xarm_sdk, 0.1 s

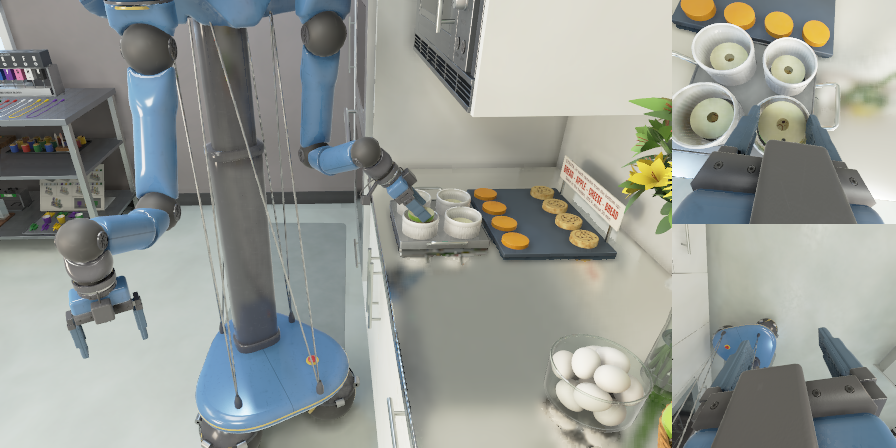R 474 -426 45, 0 0 -100, 0 -100 0, 94. L 391 352 88, 31 61 -73, 89 -45 0, 66. Base. Camera 1266 -356 680, -77 40 -50, 46 89 -1
right.set_servo_cartesian([474.2, -426.1, 44.8, 180.0, -0.1, 0.0])
right.set_gripper_position(850)
left.set_servo_cartesian([390.6, 352.3, 88.0, -179.8, -43.2, 63.0])
left.set_gripper_position(597)
base.move(0.0, 0.0, 0.0)

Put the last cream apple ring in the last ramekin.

right.set_servo_cartesian([474.1, -426.2, 44.8, 180.0, -0.1, 0.0])
left.set_servo_cartesian([390.9, 352.8, 88.0, -179.8, -43.2, 62.9])
left.set_gripper_position(705)
base.move(0.0, -0.1, 0.0)
